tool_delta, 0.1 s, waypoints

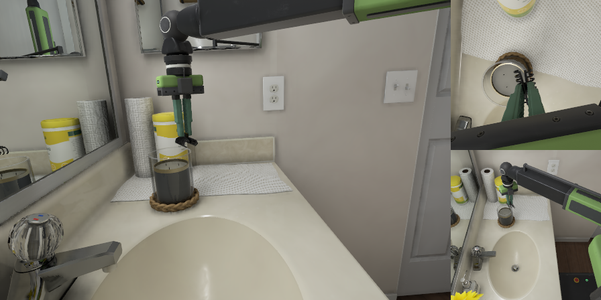R -115 111 656, 0 100 0, 87 0 49, 10. Camera 1111, -1 25 97, 100 5 0

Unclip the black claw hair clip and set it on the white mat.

R500500494500500500497
